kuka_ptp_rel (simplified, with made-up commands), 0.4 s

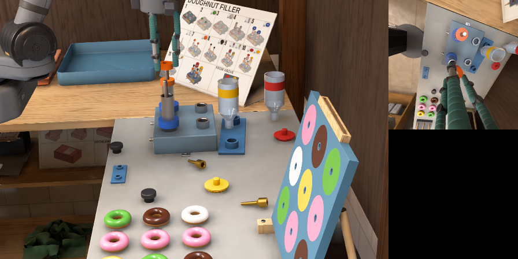R joints 26 -56 19 101 -19 71 -138, 498 110 240, 0 0 -100, 52 85 0, 44. Torso joints 803. Camera 553 -1496 764, 1 91 -41, 100 -3 -4

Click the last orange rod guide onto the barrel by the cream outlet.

PTP_REL {A1 0.50, A2 -0.48, A3 1.67, A4 1.33, A5 0.90, A6 -3.65, A7 -0.41}
GRIP(32.2)
